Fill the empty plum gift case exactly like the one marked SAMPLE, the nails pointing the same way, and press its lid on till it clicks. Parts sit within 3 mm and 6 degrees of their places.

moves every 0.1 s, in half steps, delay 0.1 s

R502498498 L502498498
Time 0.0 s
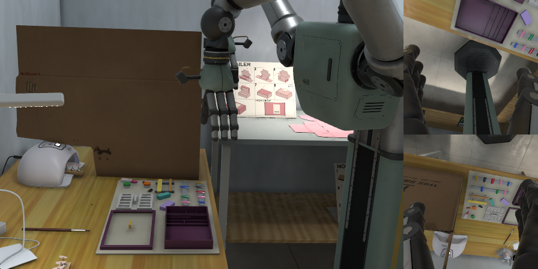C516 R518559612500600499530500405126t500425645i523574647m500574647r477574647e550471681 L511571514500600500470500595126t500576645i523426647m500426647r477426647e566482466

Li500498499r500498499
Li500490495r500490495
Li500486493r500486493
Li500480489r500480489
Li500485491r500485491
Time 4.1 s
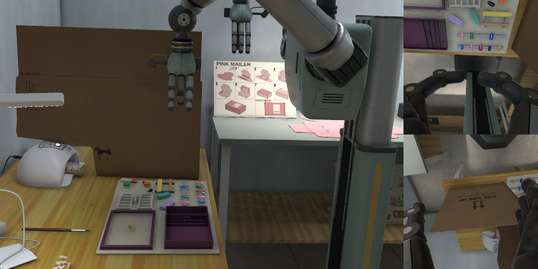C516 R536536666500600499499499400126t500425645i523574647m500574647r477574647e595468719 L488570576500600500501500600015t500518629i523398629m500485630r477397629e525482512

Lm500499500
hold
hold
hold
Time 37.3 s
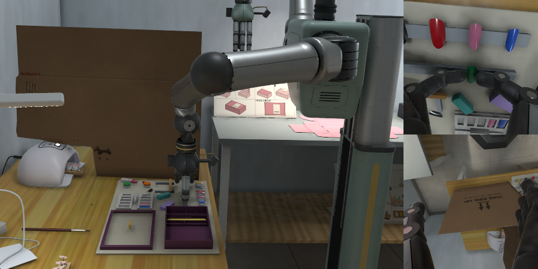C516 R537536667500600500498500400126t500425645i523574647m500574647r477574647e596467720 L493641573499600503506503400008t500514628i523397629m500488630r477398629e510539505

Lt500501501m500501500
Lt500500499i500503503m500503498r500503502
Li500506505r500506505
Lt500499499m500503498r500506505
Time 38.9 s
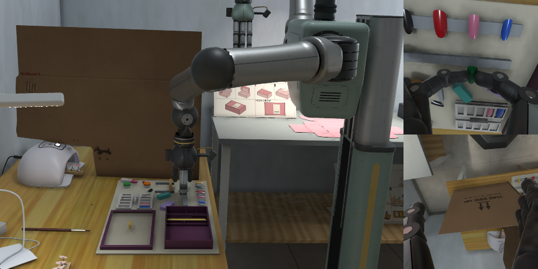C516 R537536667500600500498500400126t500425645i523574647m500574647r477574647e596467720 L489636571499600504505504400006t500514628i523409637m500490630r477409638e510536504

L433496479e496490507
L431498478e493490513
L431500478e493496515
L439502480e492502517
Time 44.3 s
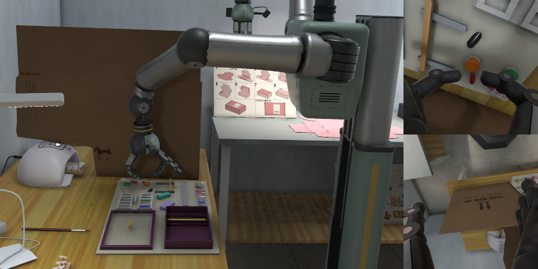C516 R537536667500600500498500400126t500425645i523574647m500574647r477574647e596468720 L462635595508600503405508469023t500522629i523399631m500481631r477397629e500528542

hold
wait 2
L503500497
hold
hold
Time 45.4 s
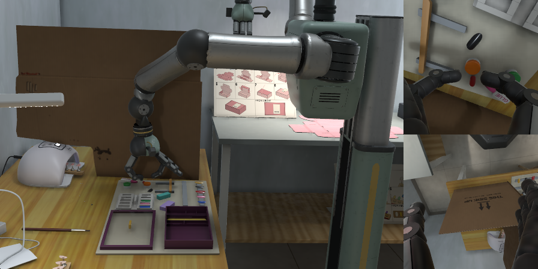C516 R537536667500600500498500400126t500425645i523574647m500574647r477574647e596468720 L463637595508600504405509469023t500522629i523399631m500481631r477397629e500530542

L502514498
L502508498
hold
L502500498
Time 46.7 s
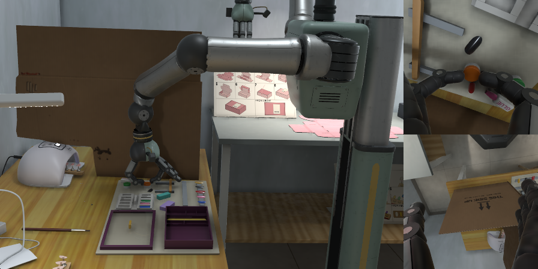C516 R537536667500600500498500400126t500425645i523574647m500574647r477574647e596468720 L463640595508600504405509469016t500519629i523402634m500485630r477402633e500532542

Lr500506504
Li500501501r500505504
Lr500504503
L502492498
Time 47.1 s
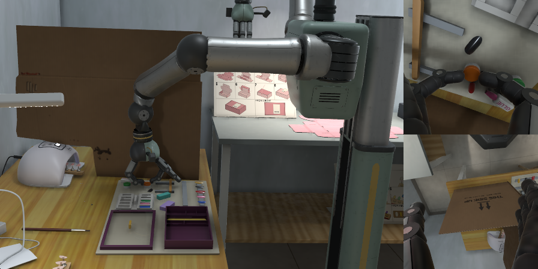C516 R537536667500600500498500400126t500425645i523574647m500574647r477574647e596468720 L463640595508600504405509469016t500519629i523403634m500485630r477407637e500532542

L503482497
L512474484500502500500
L524472466500504500500e504474464
L537480447500508500500e507472444
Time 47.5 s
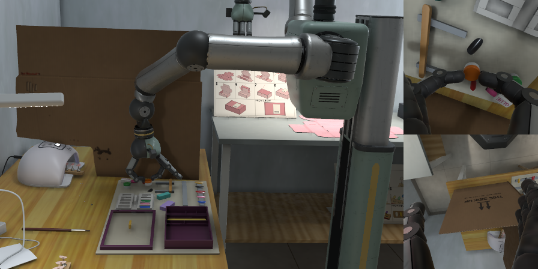C516 R537536667500600499498499400126t500425645i523574647m500574647r477574647e596468720 L465636591508600503405508470016t500519629i523403634m500485630r477409638e500528537

L547490431500510500500e511480425
L555494418500510500500e517480416
L558494415500512500500
L561494413500514500500
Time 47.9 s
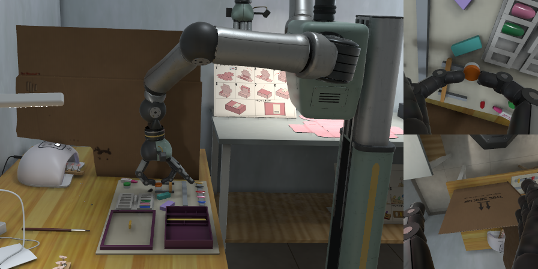C516 R537536667500600500498500400126t500425645i523574647m500574647r477574647e596468720 L476634575507600503403508478016t500519629i523403634m500485630r477409638e504523519

L563494412500512500500
L560494415500512500500
L560496415500512498500
L557496421500512498500
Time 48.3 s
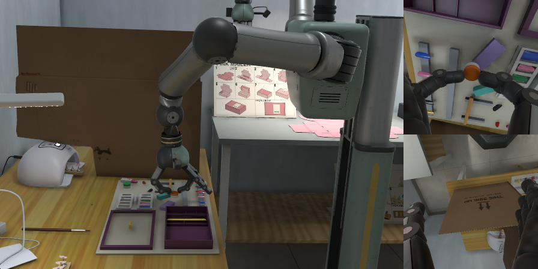C516 R537536667500600500498500400126t500425645i523574647m500574647r477574647e596468720 L489633557507600502401507487016t500519629i523403634m500485630r477409638e513521500

L551498428498510500500e545512430
L540498443498508500500
L527500461500506500500
L517500479
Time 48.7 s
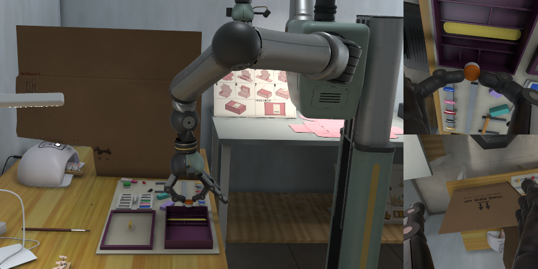C516 R537536667500600500498500400126t500425645i523574647m500574647r477574647e596468720 L498633544507600502400507494016t500519629i523403634m500485630r477409638e522522488

hold
hold
hold
hold
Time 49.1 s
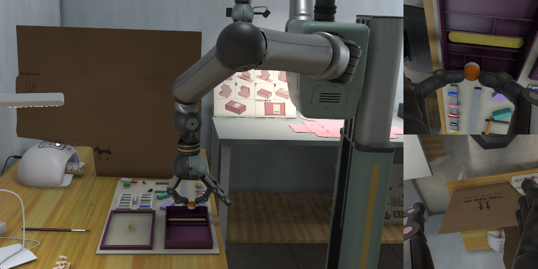C516 R537536667500600500498500400126t500425645i523574647m500574647r477574647e596468720 L499633543507600501400507494016t500519629i523403634m500485630r477409638e523522487

L500506500
L500516502e499524496
L502520502502500502500
L502520500
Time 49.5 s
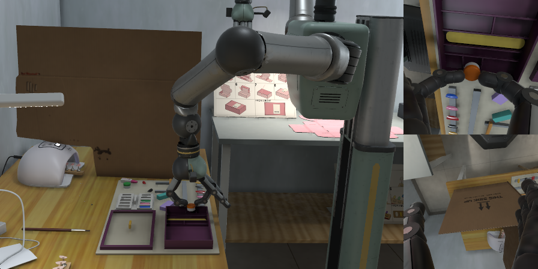C516 R537536667500600500498500400126t500425645i523574647m500574647r477574647e596468719 L499636544507600502400507494016t500519629i523403634m500485630r477409638e523526486

L502514498
L502510498
hold
hold
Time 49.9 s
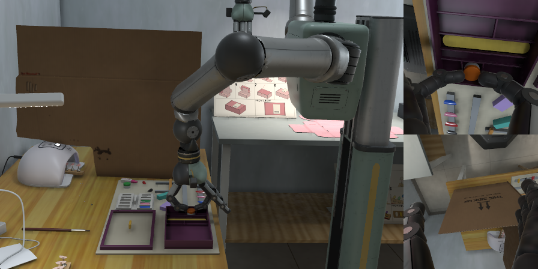C516 R537536667500600500498500400126t500425645i523574647m500574647r477574647e596468719 L499639543506600502400506494016t500519629i523403634m500485630r477409638e523527487

hold
hold
hold
L502498502
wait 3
Lt500499500m500501500
Lt500499500m500501500
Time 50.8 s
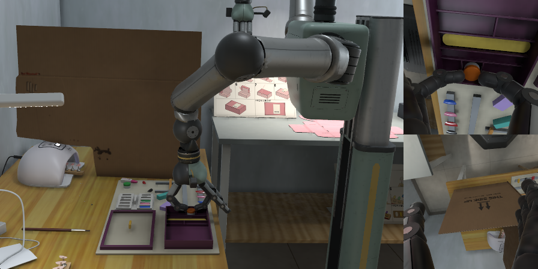C516 R537536667500600500498500400126t500425645i523574647m500574647r477574647e596468719 L499639544506600502400506494016t500519629i523403634m500485630r477409638e522527487

Lt500501500m500499500
hold
Lt500502500m500498500
Li500498498m500497500r500496497
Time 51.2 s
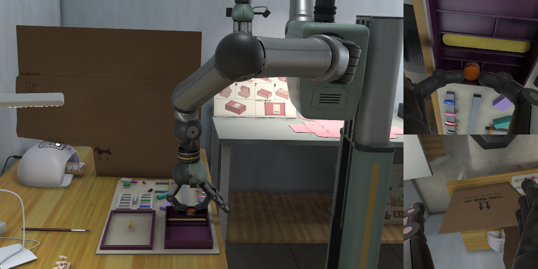C516 R537536667500600500498500400126t500425645i523574647m500574647r477574647e596468719 L499639544506600502400506494018t500520629i523403634m500484631r477409638e522527487

Li500496497r500493494
Li500496496r500491493
L502494500r500493494
L502486500r500495496
L500480500i500497498
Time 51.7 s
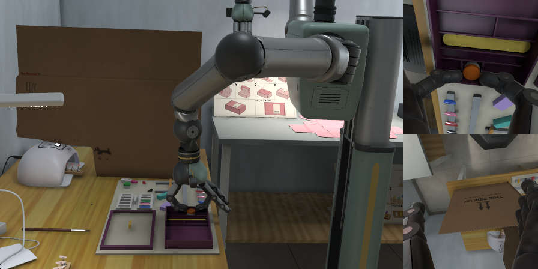C516 R537536667500600500498500400126t500425645i523574647m500574647r477574647e596468719 L499638544506600502400507494021t500520629i523403634m500482631r477400631e523527486

L500474500i500497498r500498499
L502478498i500496497
Li500496496
L502496500
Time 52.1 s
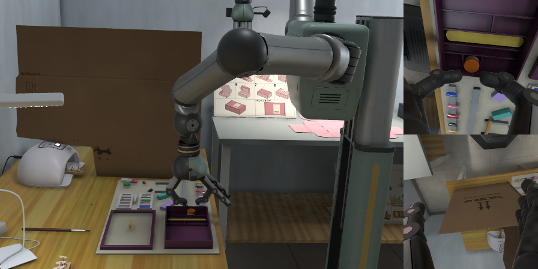C516 R537536667500600500498500400126t500425645i523574647m500574647r477574647e596468719 L499634544506600502400506494021t500521629i523401632m500482631r477397629e524525486

hold
hold
L497500514t500496500m500503500
L489500530t500495500m500505500
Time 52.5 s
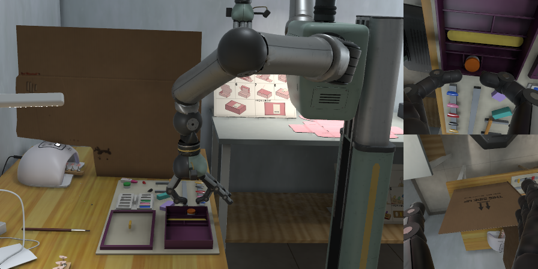C516 R537536667500600500498500400126t500425645i523574647m500574647r477574647e596468719 L498634544506600502400506494021t500521629i523398629m500482631r477397629e523525487

L480500551498500500500t500495500
L475502566t500496500m500504500
L473502576t500500499i500500501m500502499
L469502581500500498500t500500499i500504503m500503498r500503502
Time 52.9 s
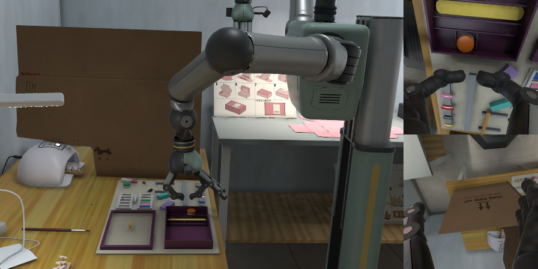C516 R537536667500600500498500400126t500425645i523574647m500574647r477574647e596468719 L493634556507600501400507494011t500516629i523398629m500487631r477397629e514526498

L469502583t500499500i500499500m500501500r500500499
L469502581t500499500i500500501m500502500r500500499
L472502578i500503503m500502500r500503502
L473500572500500500500i500499500m500500501r500498499
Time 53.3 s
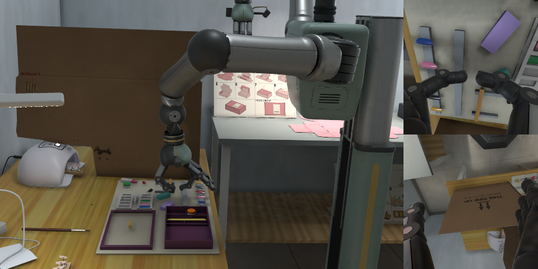C516 R537536667500600500498500400126t500425645i523574647m500574647r477574647e596468719 L486635574508600501401508494009t500515629i523397629m500488630r477399630e505528515

L479500555m500499501r500499500
L486500536t500499501r500498498
L494500517
Lt500499500m500499500
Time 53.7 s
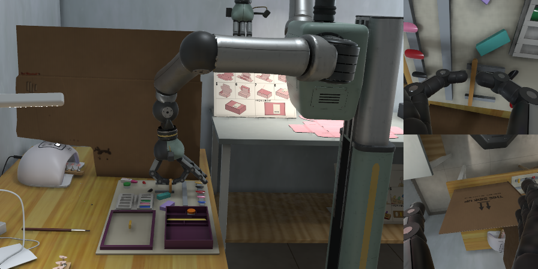C516 R537536667500600500498500400126t500425645i523574647m500574647r477574647e596468719 L482635585509600501401509494009t500515629i523398629m500488631r477398630e503530524

Lr500499499
hold
hold
hold
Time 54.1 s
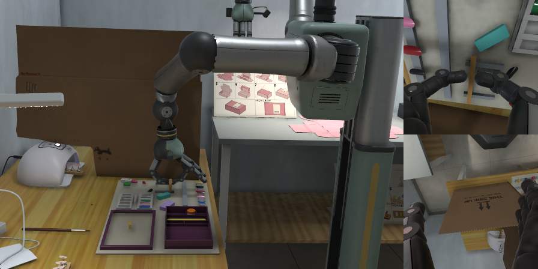C516 R537536667500600500498500400126t500425645i523574647m500574647r477574647e596468719 L482635585508600501401508494009t500514629i523397629m500488631r477397629e503530524

hold
L501498496
hold
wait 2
L502508500
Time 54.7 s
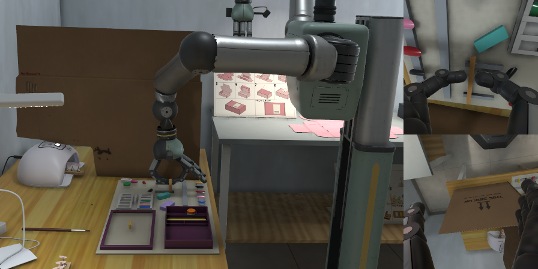C516 R537536667500600500498500400126t500425645i523574647m500574647r477574647e596468720 L482635584508600501401508494009t500514629i523397629m500488631r477397629e503529524

L504516501500502500500
L502520498e498506510
L502520498
L502514498
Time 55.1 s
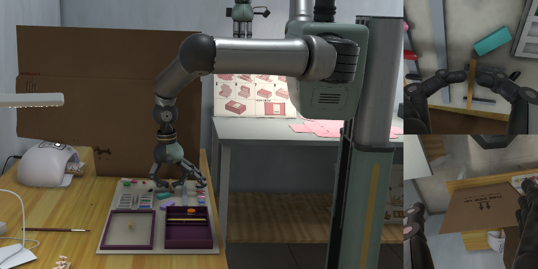C516 R537536667500600500498500400126t500425645i523574647m500574647r477574647e596468720 L482639584508600501400508495009t500514629i523397629m500487631r477397629e502531525

L502510498
hold
hold
Lt500499500m500502500
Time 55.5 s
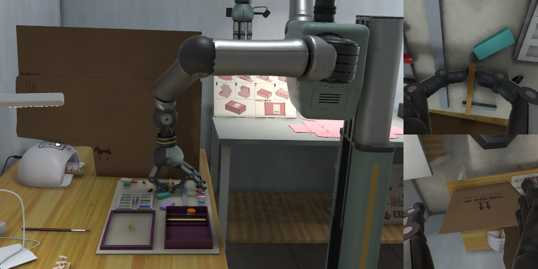C516 R537536667500600500498500400126t500425645i523574647m500574647r477574647e596468720 L482641584508600501400508495009t500514629i523397629m500488631r477397629e502532525

Lt500495500m500505500
hold
Lm500505500
Lt500500499i500500501m500502499r500500501
Lt500500499i500504503m500503498r500502502
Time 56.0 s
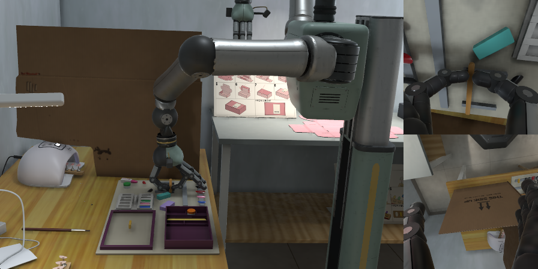C516 R537536667500600500498500400126t500425645i523574647m500574647r477574647e596468720 L482641584508600501400508495003t500511629i523397629m500490632r477397629e502532525

Li500506505m500503497r500504504
Lt500498499m500504498r500506505
Li500501501r500506505
hold
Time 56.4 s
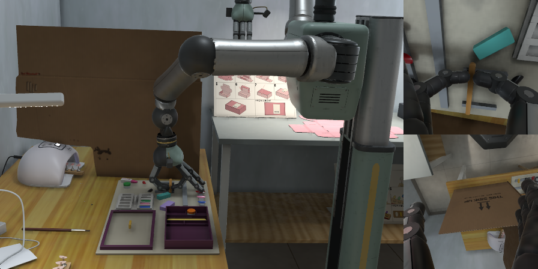C516 R537536667500600500498500400126t500425645i523574647m500574647r477574647e596468720 L482641584508600501400508495003t500512629i523406637m500492630r477402633e502532525

Li500497498r500505504
hold
L502492498
L503484497500498502500
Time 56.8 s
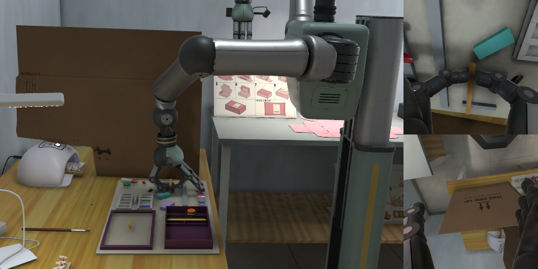C516 R537536667500600500498500400126t500425645i523574647m500574647r477574647e596468720 L482640584508600501400508495002t500512629i523404635m500492630r477407637e502532525

L507476487500486500500
L514472473498474498500
L525478452498456498500
L532488440498442498500
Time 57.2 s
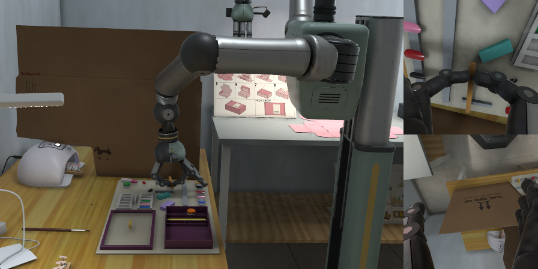C516 R537536667500600499498499400126t500425645i523574647m500574647r477574647e596468720 L485635579509600502403509476002t500512629i523404635m500492631r477407637e504530517

L537494428499432496500
L538494424499428494500
L538496423499426494500e547508410
L538494423501426494500e558506409
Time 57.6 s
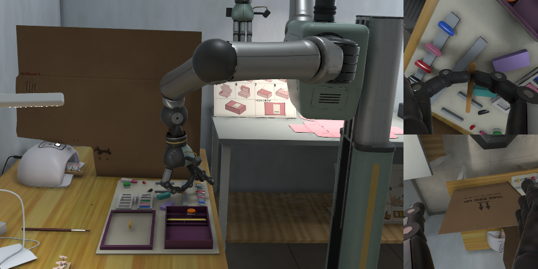C516 R537536667500600500498500400126t500425645i523574647m500574647r477574647e596468720 L493634563510599507430512430002t500512629i523404635m500492631r477407637e514532498

L538492423501426494500e564506408
L538494424501428494500e572506418
L537496426503430495500e578506419
L533498434503436495500
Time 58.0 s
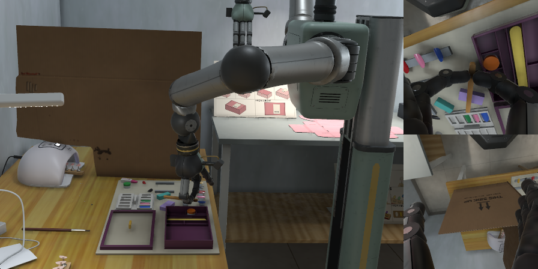C516 R537536667500600500498500400126t500425645i523574647m500574647r477574647e596468720 L501633547508599514478516404002t500512629i523404635m500492631r477407637e530533479

L528500449501450496500
L518498467501466496500
L510498484500484498500
L503500495500496500500
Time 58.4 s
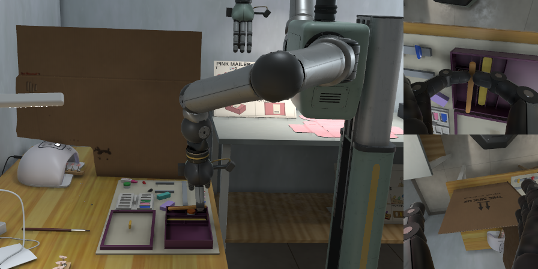C516 R537536667500600500498500400126t500425645i523574647m500574647r477574647e596468720 L505633539506598518505517402002t500512629i523404635m500492631r477407637e541535471

L502500500
L502498500500500500500
L502498500
L500508502498500502500
L499518504495500503500
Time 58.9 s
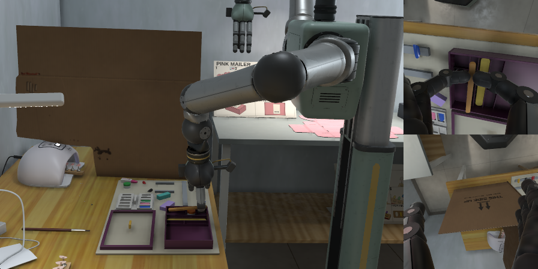C516 R537536667500600500498500400126t500425645i523574647m500574647r477574647e596468720 L505634538506598518506517402002t500512629i523404635m500492631r477407637e540535471

L500520502
L500520500
L502516498
L502508500
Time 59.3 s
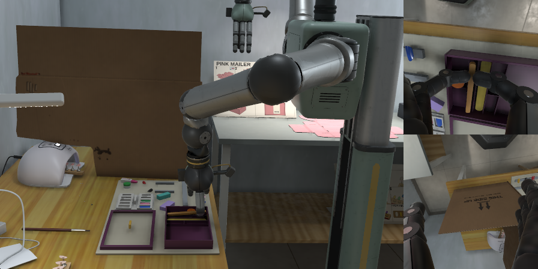C516 R537536667500600500498500400126t500425645i523574647m500574647r477574647e596468720 L504638539505599516506515401002t500512629i523404635m500492631r477407637e539537472

hold
hold
hold
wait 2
L502498502t500497498m500502499
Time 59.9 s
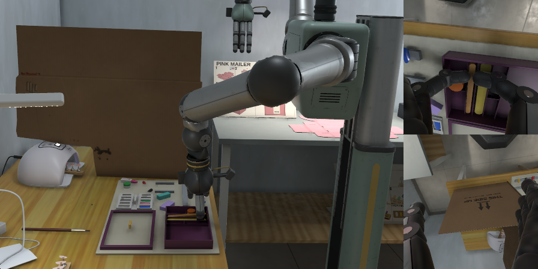C516 R537536667500600500498500400126t500425645i523574647m500574647r477574647e596468720 L504639539505599516505515401002t500512629i523404635m500492631r477407637e539537472

hold
hold
hold
Lt500499499m500501499
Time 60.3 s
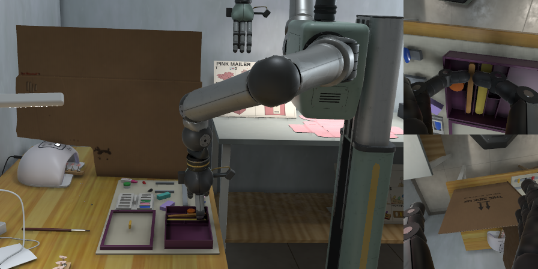C516 R537536667500600500498500400126t500425645i523574647m500574647r477574647e596468720 L504639539505599516506515401002t500511629i523404635m500491631r477407637e538537473

Lt500501500m500501500
Lm500499500
hold
Lt500502500i500499499m500497500r500498499
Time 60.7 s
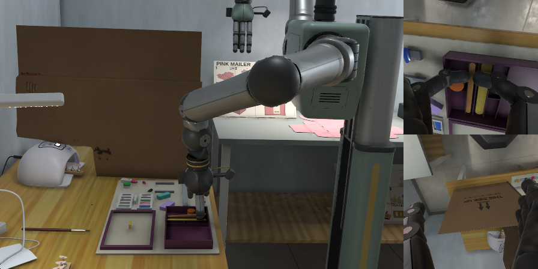C516 R537536667500600500498500400126t500425645i523574647m500574647r477574647e596468720 L504639539505599516505516401003t500512629i523404635m500491631r477407637e538537473

Lt500501500i500496497m500497500r500494496
Li500495496r500493494
Li500495496
L502494500i500497497r500495495
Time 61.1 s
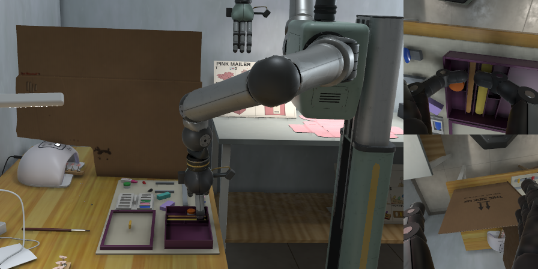C516 R537536667500600500498500400126t500425645i523574647m500574647r477574647e596468720 L504639539505599516505515401007t500513629i523400631m500488631r477401633e538537473

L502488500i500498498r500496497
L502480500
L502474500
L502478500
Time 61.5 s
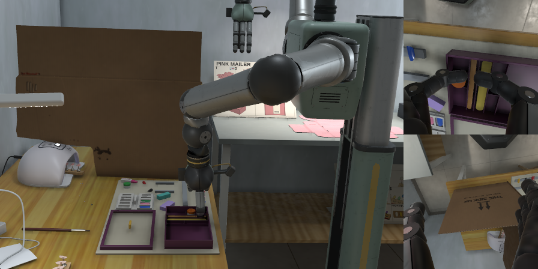C516 R537536667500600500498500400126t500425645i523574647m500574647r477574647e596468720 L504635539505599516505516401007t500513628i523398630m500488631r477397629e539536472

L502488500498500500500
hold
hold
hold
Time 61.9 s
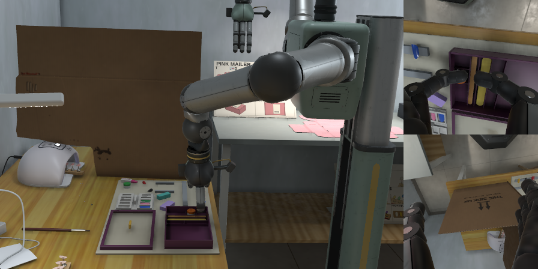C516 R537536667500600500498500400126t500425645i523574647m500574647r477574647e596468720 L504634539505599515506515401007t500513628i523398629m500488631r477398629e539535472

L503500515498500502500t500502501m500499500
L505502534497500503500
L506502555493500505500e450500538
L507504569490498506500t500501500e434496555
